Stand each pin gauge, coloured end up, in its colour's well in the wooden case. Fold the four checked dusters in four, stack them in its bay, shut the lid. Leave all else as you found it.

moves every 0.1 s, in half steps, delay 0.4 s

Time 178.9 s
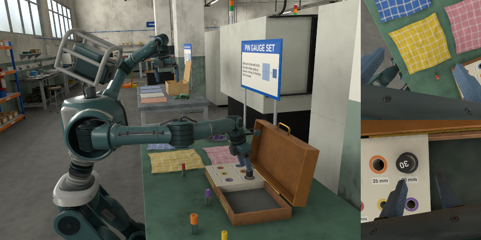C515 R561633524528596508530499405045e495571466 L480549631510598518590499456110e417528656

R436494415502504496500
R435494414502504496500
R438494414500504497500
R439494416500504497500
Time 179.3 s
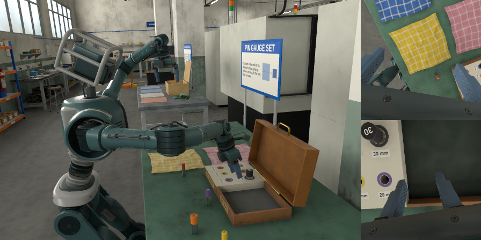C515 R545631505532594508527499404045e486568443 L480549631510598518590499456110e417528656

R437494417500504497500
R436494415502502496500
R438500421500502497500
R443516435
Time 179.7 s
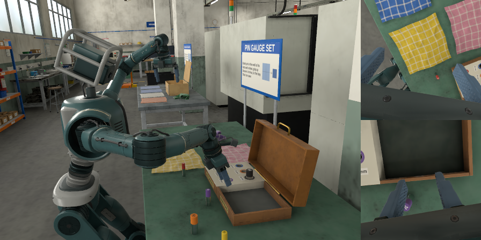C515 R533630490535593509525500403045e471569425 L480549631510598518590499456110e417528656

R444528449
R447534452
R444534451500500500500
R446532450
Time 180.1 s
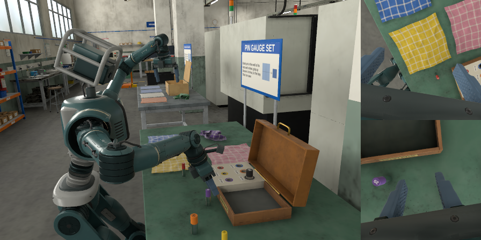C515 R519630474537592509523500403045e452572412 L480549631510598518590499456110e417528656

R455526460
R476514480
hold
hold
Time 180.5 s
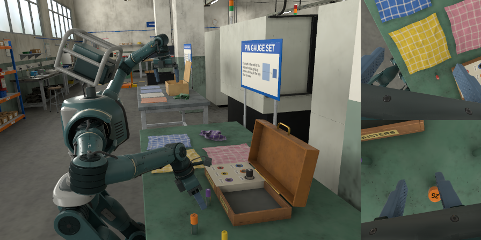C515 R507637464537592509523500403045e436575406 L480549631510598518590499456110e417528656

hold
R503518498
R505536497
R503546498
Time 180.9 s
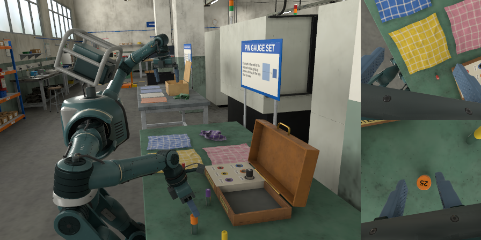C515 R504639461537593509523500403045e431575405 L480549632510598518590499456110e417528656

R503542498
R502526499
hold
hold
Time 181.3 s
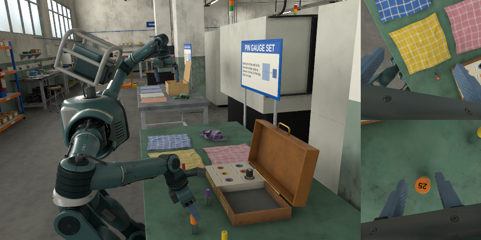C515 R505645461537593509523500403045e433575406 L480549631510598519590499456110e416528656

hold
R500500500500500503460
R500500500500500503460
R500500500500500500460
R500500500
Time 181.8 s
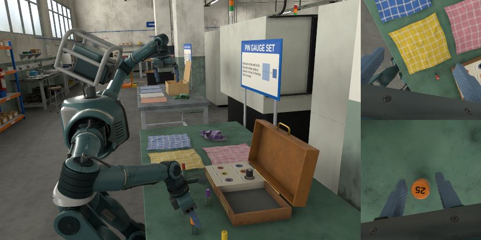C515 R505648461537593509523500403045e434575406 L480549631510598519590499456110e416528656

hold
hold
hold
hold
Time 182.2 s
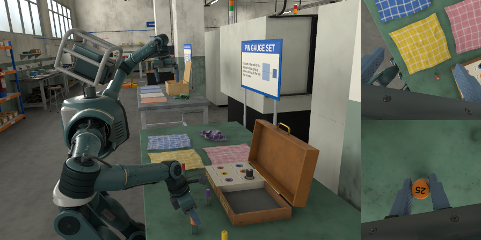C515 R505648461536593509523500403025e434575406 L480549631510598519590499456110e417528656

R499482498
R501458502
R509430516
R519412531
R525406539
R528412544500498500500
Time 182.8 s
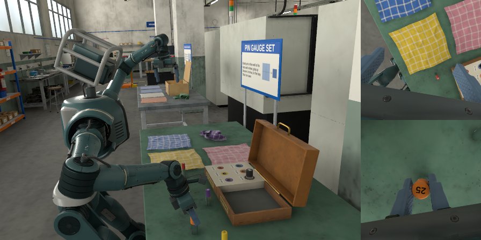C515 R505646460536593509523500403024e433575406 L480549631510598519590499456110e417528656

R537442557e570476524 Le500500500
R548476572502496499500
R553496580499494498500
R553500583500494500500
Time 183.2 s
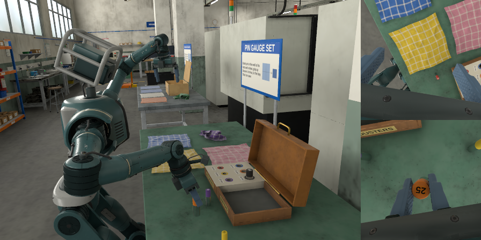C515 R509628467536593509523500403024e441573407 L480549631510598519590499456110e417528656

R553498583502494499500
R552498581502494499500
R552498581500494500500e573484566
R552496581e567486568
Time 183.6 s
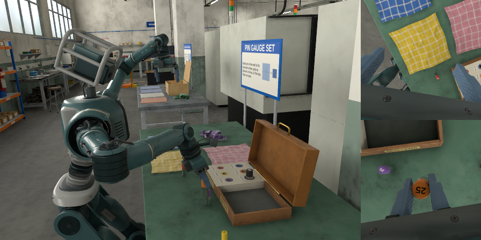C515 R521623484536593510527500404024e460568416 L480549631510598519590499456110e416528656

R552496581502496499500e562488574
R552498581502494499500
R553496580499494498500
R552496581499494498500
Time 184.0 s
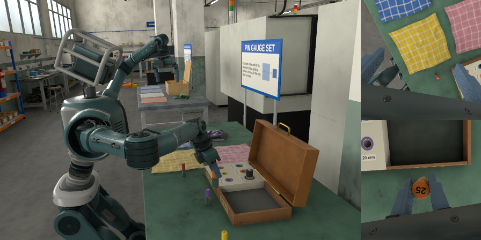C515 R531623499535593511531500405024e476566430 L480549631510598519590499456110e416528656

R552496581502494499500
R553498583502494499500
R552498581
R552498581500496500500
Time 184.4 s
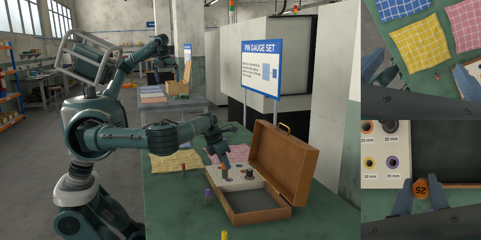C515 R543623516535593512534500406024e487565447 L480549631510598519590499456110e417528656

R553496580500494500500
R551498577502494499500
R537510557
R525524536
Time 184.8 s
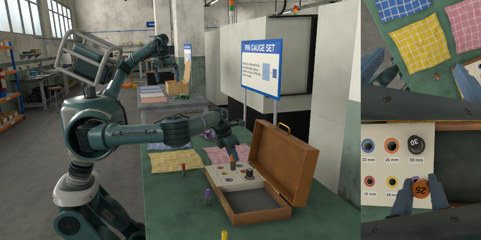C515 R554623533535593514537500407024e494566466 L480549631510598519590499456110e417528656

R520530525499500498500
R517532525
R517530525
R516528523
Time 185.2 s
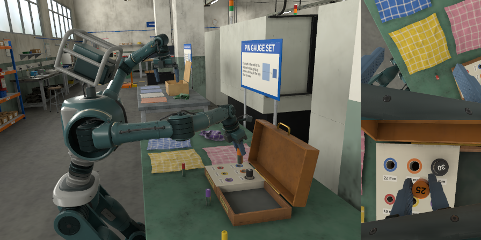C515 R564625548534593516540501408024e496569483 L480549632510598519590499456110e417528656

R510516515
hold
hold
hold
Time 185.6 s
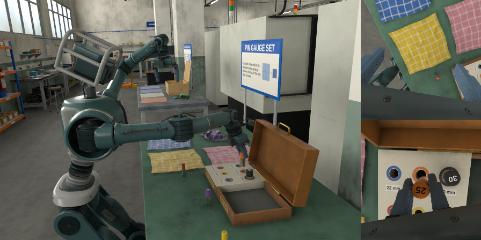C515 R567631552534593515540500409024e496574493 L480549632510598519590499456110e417528656

R501506502
R501514502
R501520502
R503516500
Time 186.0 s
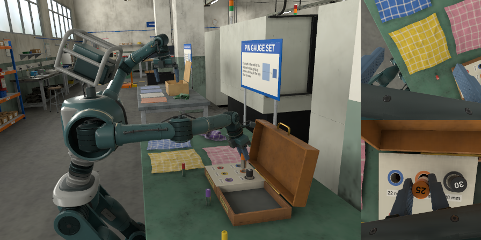C515 R568632553534593515540500408024e495574494 L480549631510598519590499456110e417528656

R503508500
hold
R500500500
hold
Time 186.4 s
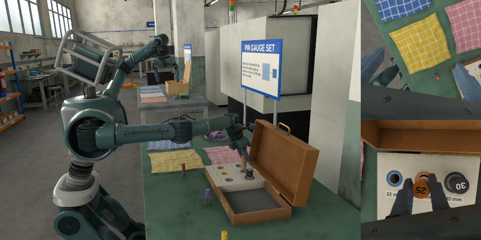C515 R569635554534593515540500408024e495576495 L480549631510598519590499456110e417528656

hold
R500502500
R500504500
R500506500
